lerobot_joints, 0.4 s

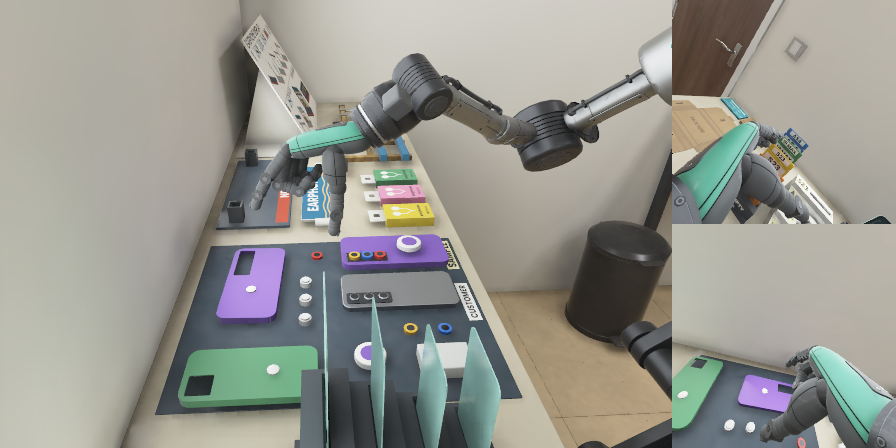R joints 42 32 -30 106 17 -72 55, 624 -164 131, 30 23 -93, 93 -27 24, 64, tips 15 -7 124, 16 100 125, 6 43 74, -10 40 66, -21 40 59. L joints -13 13 58 135 73 -59 49, 397 436 240, 76 -60 -24, -63 -78 -3, 96, tips 15 12 123, 21 -106 124, 4 -106 125, -13 -107 122, -28 -104 102. Torso joints 233. Base. Camera 592 375 431, -3 -86 -51, -100 5 -1
{"right_j1.pos": 42.0, "right_j2.pos": 31.9, "right_j3.pos": -29.6, "right_j4.pos": 106.0, "right_j5.pos": 17.4, "right_j6.pos": -72.3, "right_j7.pos": 55.4, "right_grip.pos": 67, "right_thumb_x.pos": 15.1, "right_thumb_y.pos": -7.2, "right_thumb_z.pos": 124.0, "right_index_x.pos": 15.5, "right_index_y.pos": 100.3, "right_index_z.pos": 124.8, "right_middle_x.pos": 6.0, "right_middle_y.pos": 43.3, "right_middle_z.pos": 74.4, "right_ring_x.pos": -10.2, "right_ring_y.pos": 39.7, "right_ring_z.pos": 66.0, "right_little_x.pos": -21.2, "right_little_y.pos": 39.5, "right_little_z.pos": 59.4, "left_j1.pos": -12.5, "left_j2.pos": 12.9, "left_j3.pos": 58.1, "left_j4.pos": 134.5, "left_j5.pos": 72.6, "left_j6.pos": -59.2, "left_j7.pos": 49.1, "left_grip.pos": 100, "left_thumb_x.pos": 15.0, "left_thumb_y.pos": 12.0, "left_thumb_z.pos": 123.1, "left_index_x.pos": 21.1, "left_index_y.pos": -105.6, "left_index_z.pos": 124.2, "left_middle_x.pos": 4.0, "left_middle_y.pos": -106.2, "left_middle_z.pos": 125.3, "left_ring_x.pos": -12.6, "left_ring_y.pos": -106.9, "left_ring_z.pos": 121.5, "left_little_x.pos": -28.1, "left_little_y.pos": -104.4, "left_little_z.pos": 102.2, "t1.pos": 232.9, "forward.pos": 0.0, "left.pos": 0.0, "turn_left.pos": 0.0}

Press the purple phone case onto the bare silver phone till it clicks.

{"right_j1.pos": 56.6, "right_j2.pos": 25.1, "right_j3.pos": -41.5, "right_j4.pos": 84.1, "right_j5.pos": 15.8, "right_j6.pos": -78.0, "right_j7.pos": 38.6, "right_grip.pos": 67, "right_thumb_x.pos": 15.1, "right_thumb_y.pos": -7.2, "right_thumb_z.pos": 124.0, "right_index_x.pos": 15.4, "right_index_y.pos": 100.3, "right_index_z.pos": 124.8, "right_middle_x.pos": 6.2, "right_middle_y.pos": 43.9, "right_middle_z.pos": 75.0, "right_ring_x.pos": -10.3, "right_ring_y.pos": 39.8, "right_ring_z.pos": 65.9, "right_little_x.pos": -20.8, "right_little_y.pos": 39.5, "right_little_z.pos": 59.2, "left_j1.pos": -12.5, "left_j2.pos": 12.9, "left_j3.pos": 58.1, "left_j4.pos": 134.5, "left_j5.pos": 72.7, "left_j6.pos": -59.2, "left_j7.pos": 49.0, "left_grip.pos": 100, "left_thumb_x.pos": 15.0, "left_thumb_y.pos": 12.0, "left_thumb_z.pos": 123.1, "left_index_x.pos": 21.1, "left_index_y.pos": -105.6, "left_index_z.pos": 124.2, "left_middle_x.pos": 4.0, "left_middle_y.pos": -106.2, "left_middle_z.pos": 125.3, "left_ring_x.pos": -12.6, "left_ring_y.pos": -106.9, "left_ring_z.pos": 121.5, "left_little_x.pos": -28.1, "left_little_y.pos": -104.4, "left_little_z.pos": 102.2, "t1.pos": 232.9, "forward.pos": 0.0, "left.pos": 0.0, "turn_left.pos": 0.0}
